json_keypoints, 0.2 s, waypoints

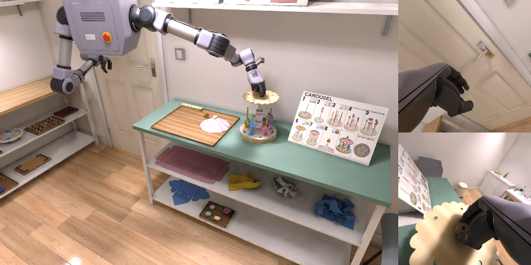R 223 -760 274, 8 -21 -97, -91 -41 1, 21, tips 15 28 124, 22 64 125, 5 63 125, -12 43 56, -28 40 51. L 382 304 305, 36 12 -92, -93 13 -35, 25, tips 15 -27 124, 22 -67 125, 5 -67 125, -11 -40 66, -27 -37 59. Base. Camera -1220 -796 885, 82 23 -52, 25 -97 -4
{"right": {"points": [212.7, -734.7, 390.7, 241.3, -751.4, 273.6, 204.2, -768.0, 274.0], "thumb": [14.9, 27.8, 124.0], "index": [21.9, 63.6, 125.5], "middle": [5.0, 63.3, 125.2], "ring": [-11.8, 43.0, 55.9], "little": [-27.8, 40.4, 51.1]}, "left": {"points": [338.3, 289.4, 415.6, 360.7, 306.8, 296.9, 402.5, 301.0, 312.4], "thumb": [15.2, -26.8, 124.4], "index": [22.2, -66.7, 125.2], "middle": [5.0, -66.8, 125.4], "ring": [-11.3, -40.3, 66.0], "little": [-27.0, -37.2, 59.0]}, "base": [0.0, 0.0, 0.000]}

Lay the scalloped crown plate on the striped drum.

{"right": {"points": [212.2, -734.8, 383.2, 234.5, -754.4, 266.1, 210.3, -765.4, 266.4], "thumb": [18.5, 58.9, 111.5], "index": [20.9, 46.2, 119.1], "middle": [5.0, 48.0, 118.6], "ring": [-11.6, 42.6, 56.0], "little": [-27.6, 40.5, 51.2]}, "left": {"points": [338.5, 289.0, 415.7, 360.5, 306.3, 296.8, 402.9, 300.4, 312.6], "thumb": [15.1, -26.2, 124.4], "index": [21.8, -66.8, 125.2], "middle": [5.0, -67.3, 125.3], "ring": [-11.4, -40.3, 66.1], "little": [-27.2, -37.1, 59.0]}, "base": [0.5, 0.2, -0.001]}
